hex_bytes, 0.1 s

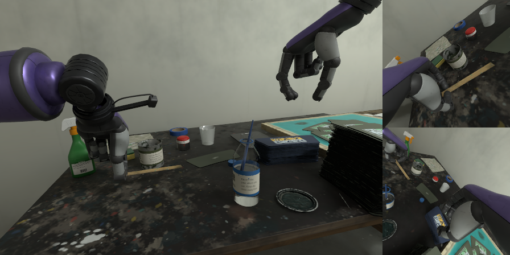R 353 74 616, 0 100 -1, -61 1 79, 50, tips 26 44 218, 41 120 220, 11 120 219, -17 70 116, -37 68 105. L -241 293 565, 0 100 0, 30 0 -95, 0, tips 29 -64 195, 31 -100 198, 11 -79 109, -17 -75 98, -39 -73 89. Camera 338, -2 26 97, 100 6 0

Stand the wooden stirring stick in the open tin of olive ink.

800800800800800800B3980080080080080080080080080080080080080080080080680078E7FF7FF8E4FFF800800800800800800800800800800800800800800800
